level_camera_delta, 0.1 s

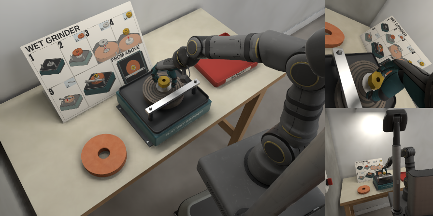R 19 729 633, 1 100 -1, -89 2 46, 50, tips 12 8 105, 20 70 105, 5 71 105. Base. Camera 881, 1 81 58, 100 -2 0

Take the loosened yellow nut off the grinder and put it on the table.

R498499499501536500501t500500500i500500500m500500500 B500500500
